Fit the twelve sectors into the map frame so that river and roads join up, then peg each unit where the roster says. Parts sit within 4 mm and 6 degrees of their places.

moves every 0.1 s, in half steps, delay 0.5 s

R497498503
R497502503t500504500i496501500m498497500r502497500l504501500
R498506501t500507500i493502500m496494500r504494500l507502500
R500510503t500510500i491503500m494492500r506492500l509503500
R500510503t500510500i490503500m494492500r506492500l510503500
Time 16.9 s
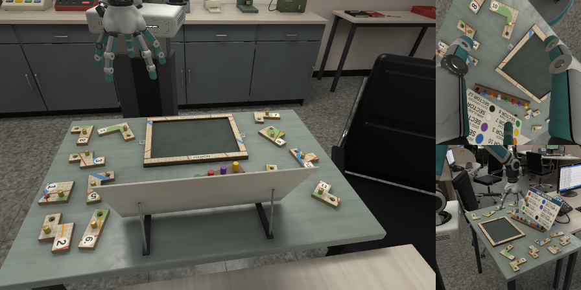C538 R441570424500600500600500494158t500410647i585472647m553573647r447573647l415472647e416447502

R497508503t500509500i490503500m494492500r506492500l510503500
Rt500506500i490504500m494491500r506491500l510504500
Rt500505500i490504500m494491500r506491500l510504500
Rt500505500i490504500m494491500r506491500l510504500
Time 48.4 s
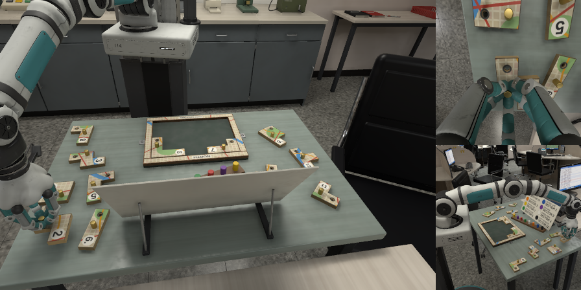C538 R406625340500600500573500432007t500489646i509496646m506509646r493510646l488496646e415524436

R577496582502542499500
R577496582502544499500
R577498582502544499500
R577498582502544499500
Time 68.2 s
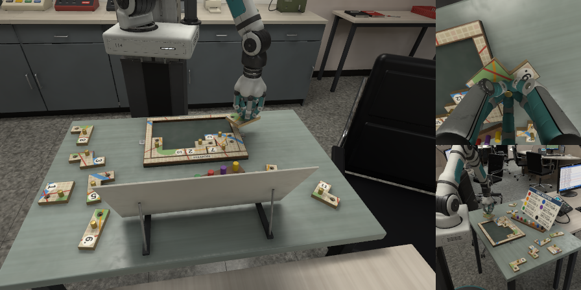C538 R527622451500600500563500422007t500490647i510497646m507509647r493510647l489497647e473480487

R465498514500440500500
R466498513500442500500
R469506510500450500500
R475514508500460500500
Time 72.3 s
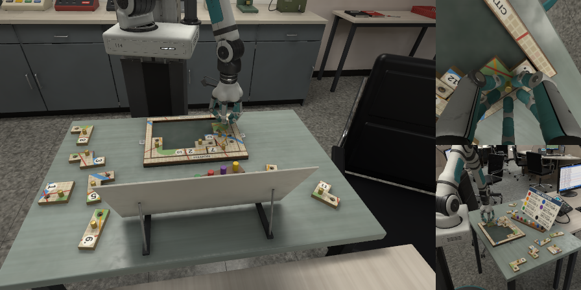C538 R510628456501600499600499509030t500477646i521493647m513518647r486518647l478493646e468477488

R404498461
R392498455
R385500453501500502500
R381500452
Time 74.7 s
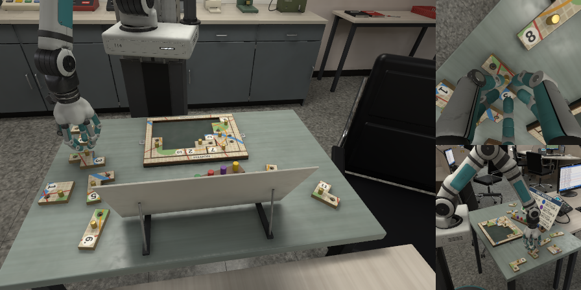C538 R399628408501600500600499510031t500477647i522493647m514518646r486519647l478493647e410480463

R500530500t500505500i495502500m497496500r503496500l505502500
R500532503l505502500
R500524503t500505500i495501500m497496500r503496500l506502500
R498512501t500505500i494501500m497496500r503496500l506502500
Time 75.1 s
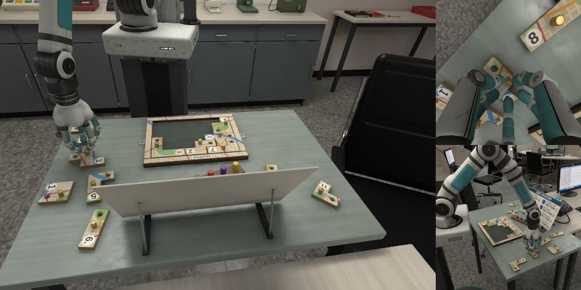C538 R399628408500600500600500510031t500477647i522493647m514518646r486519647l478493647e410480463

Rt500505500i495501500m497496500r503496500l506502500
Rt500505500i494502500m497496500r504495500l506502500
Rt500505500i494502499m497496500r504495499l506502499
Rt500505500i494502499m497496500r504495499l503501499
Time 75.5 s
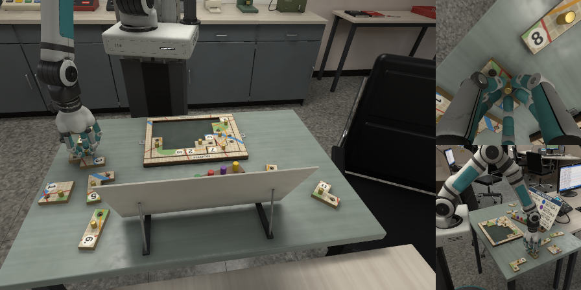C538 R399634408500600500600500510021t500482647i517495647m511515647r489515647l483494647e409484459

Rt500501499i497501498m498498499r502497498l504501498
R500500503t500506495i489504493m494492493r507491493l512504493
Rt500512492i482506488m489485488r511484488l520506488
Rt500515490i478508484m487482485r513481485l523508484
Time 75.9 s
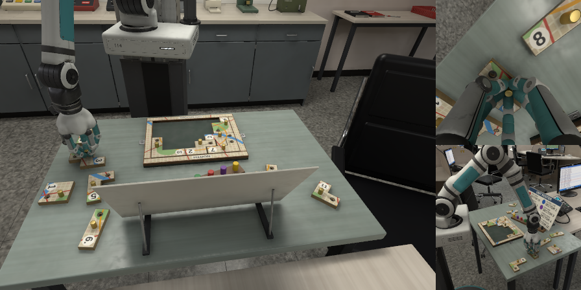C538 R399635408500600500600500509011t500487647i512496648m508511647r492511648l488496648e409484458

Ri478507485r513482486
R498494501t500514492
R498480501
R501462502t500513492
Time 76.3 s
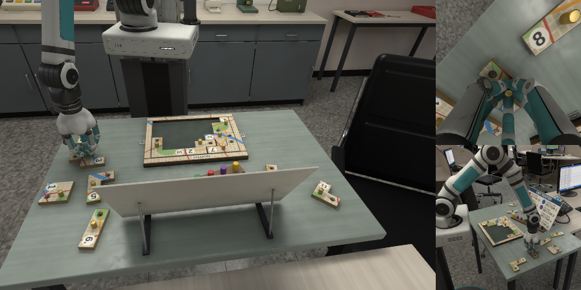C538 R399635408500600500600500509008t500489646i511496647m507510646r493510647l489496647e409484458

R508450504500504500500
R518448509500510500500
R537458516500520500500
R555472522500528500500
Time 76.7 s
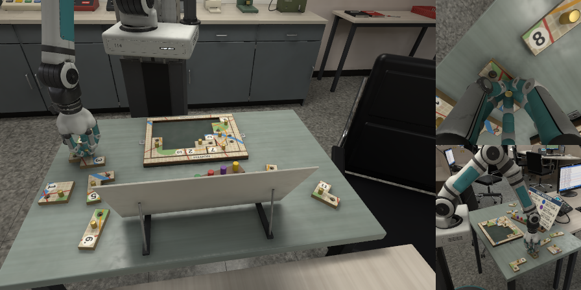C538 R399634408500600500600500509008t500489646i511496647m507510646r493510647l489497647e409483459

R571486529500536500500
R578494531502540499500
R581498531502542499500
R582498532500542500500
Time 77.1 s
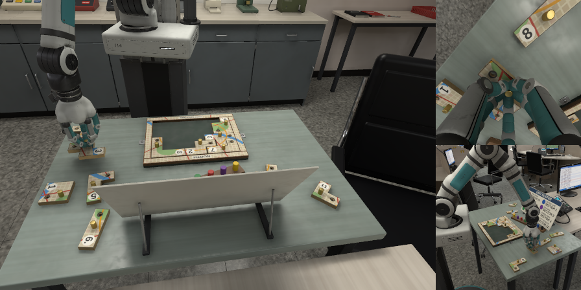C538 R403624410500600500600500502008t500489646i511496647m507510646r493510647l489497647e413477466

R582498532500542500500
R581498534499542498500
R580498532500542497500
R580498532502542499500
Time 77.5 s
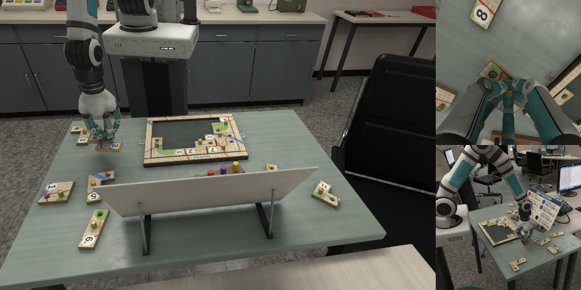C538 R420622416500600500596500473008t500489646i511496647m507510646r493510647l489497647e421473469

R581498531500542500500
R581498534499542498500
R581498534500542497500
R580498532500542497500
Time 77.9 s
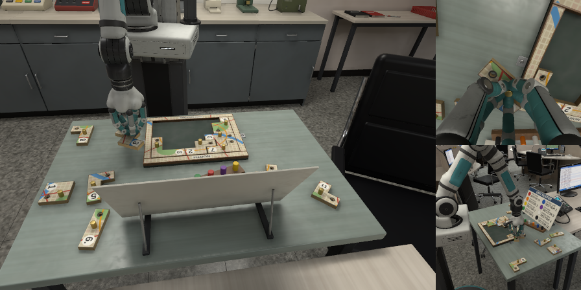C538 R438622423500600500584500445008t500489646i511496647m507510646r493510647l489497647e430471473

R581498531500542500500
R581496531500542500500
R581496531500542497500
R580498532500542497500
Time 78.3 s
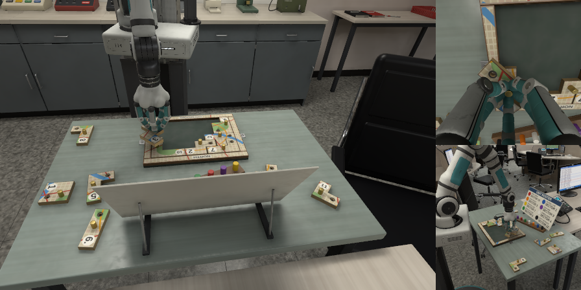C538 R455622429500600500563500422008t500489646i511496647m507510646r493510647l489497647e439471476

R580498532502542499500
R578500531500542500500
R566506528499536498500
R549514521500526497500
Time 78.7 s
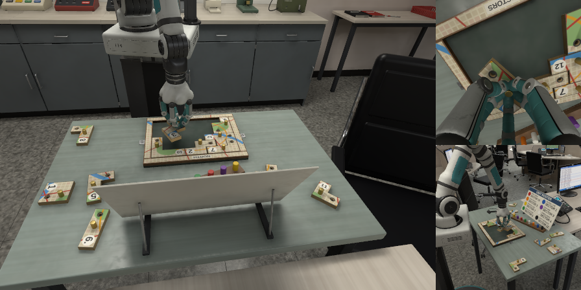C538 R473622436499600500536500407008t500489646i511496647m507510646r493510647l489497647e448471480

R529524512500516497500
R514530507500508500500
R505522503500504500500
R501506502
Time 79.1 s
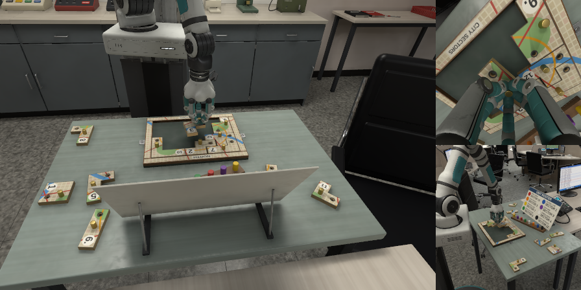C538 R490623442499600500507500400008t500489646i511496647m507510646r493510647l489497647e456473482

hold
hold
R497500505498498501500
R495504507497498503500
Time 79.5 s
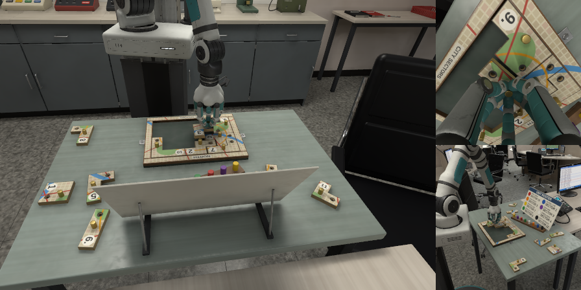C538 R494629444499600500499500400008t500489646i511496647m507510646r493510647l489497647e461477480

hold
R497500503
R497506503
R497512503
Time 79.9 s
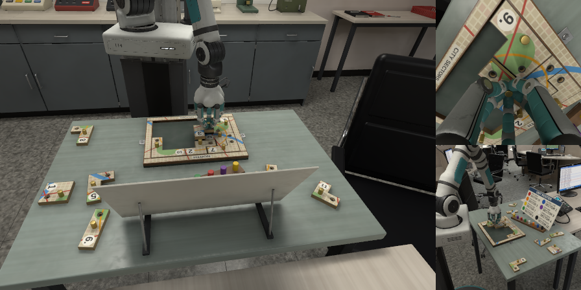C538 R494629444499600500499500400008t500489646i511496647m507510646r493510647l489497647e461477480

R498514501
R500512500
R502508499
R504502499
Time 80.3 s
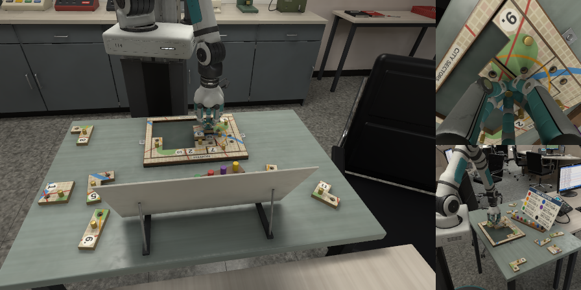C538 R494630445499600499499499400008t500489646i511496647m507510646r493510647l489497647e462477480

R501500502500498500500
hold
R498498501
hold
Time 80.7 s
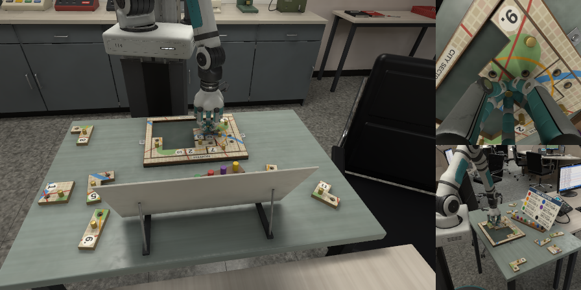C538 R494633444499600499500499400008t500489646i511496647m507510646r493510647l489497647e463479478

Rt500510495i484506490m490487490r510486490l517506489
R498500501t500503498i494502497m497495497r503495497l506502497
R498502501t500499500i501500500m501500500r500501500l499500500
Rm500501500
Rt500499500m500501500r500501500
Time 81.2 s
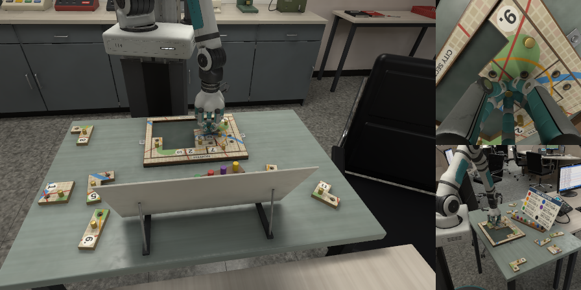C538 R495633444498600499500499400008t500489646i511496647m507510646r493510647l489497647e464480478

R498498501i501500499m500501499r500500499l500500499
Rt500497499i503499499m502502499r498502499l497499499
R498494501t500493499i507497499m504506499r496505499l492497499
R498488501t500490500i509497500m506507500r494508500l489496499
R497470503t500493501m504505501r496506501l492497500
R496454501m502503501
R488456502500506500500r499501500l499500500
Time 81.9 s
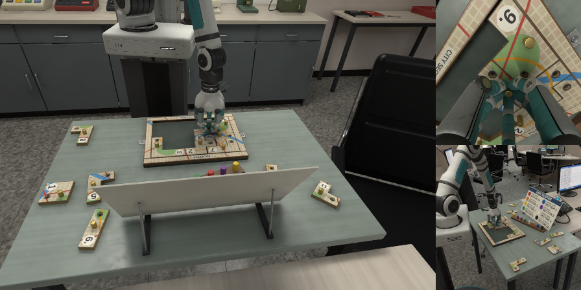C538 R495633444498600499500499400014t500486646i514495646m509512646r491512646l486496647e464480478

R477470501500514500500
R456484498502526499500
R435494497502538499500
R412498495500552500500
